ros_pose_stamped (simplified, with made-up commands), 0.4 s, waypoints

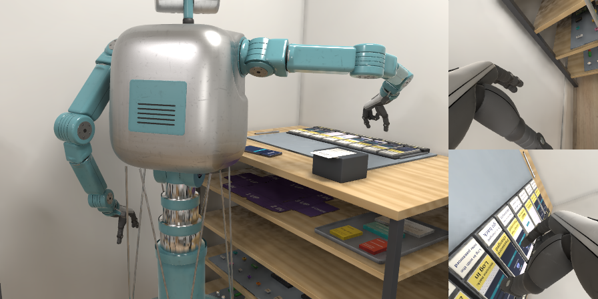R 460 -586 940, 26 -19 -95, 60 80 0, 40, tips 15 9 125, 15 84 126, 7 43 74. L 100 270 532, 14 0 -99, -99 0 -14, 96, tips 15 12 123, 21 -106 124, 4 -106 125. Base. Camera -1183 -568 1200, 92 32 -22, 33 -94 1
right_pose: {position: {x: 0.4601, y: -0.5857, z: 0.9399}, orientation: {x: 0.313, y: 0.936, z: -0.050, w: 0.154}}
right_gripper: {position: 0.0400}
right_thumb: {thumb_x: 0.0149, thumb_y: 0.0086, thumb_z: 0.1246}
right_index: {index_x: 0.0151, index_y: 0.0841, index_z: 0.1255}
right_middle: {middle_x: 0.0066, middle_y: 0.0431, middle_z: 0.0737}
left_pose: {position: {x: 0.0997, y: 0.2704, z: 0.5321}, orientation: {x: -0.707, y: 0.704, z: -0.048, w: 0.049}}
left_gripper: {position: 0.0960}
left_thumb: {thumb_x: 0.0151, thumb_y: 0.0120, thumb_z: 0.1231}
left_index: {index_x: 0.0212, index_y: -0.1057, index_z: 0.1242}
left_middle: {middle_x: 0.0041, middle_y: -0.1062, middle_z: 0.1253}
base: {forward: 0.0000, left: 0.0000, turn_left: 0.000}

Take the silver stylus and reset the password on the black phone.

right_pose: {position: {x: 0.4801, y: -0.5417, z: 0.9401}, orientation: {x: 0.315, y: 0.937, z: -0.046, w: 0.143}}
right_gripper: {position: 0.0402}
right_thumb: {thumb_x: 0.0142, thumb_y: 0.0088, thumb_z: 0.1246}
right_index: {index_x: 0.0151, index_y: 0.0840, index_z: 0.1255}
right_middle: {middle_x: 0.0066, middle_y: 0.0431, middle_z: 0.0738}
left_pose: {position: {x: 0.0996, y: 0.2704, z: 0.5322}, orientation: {x: -0.707, y: 0.704, z: -0.048, w: 0.049}}
left_middle: {middle_x: 0.0041, middle_y: -0.1061, middle_z: 0.1253}
base: {forward: -0.0002, left: 0.0000, turn_left: 0.000}
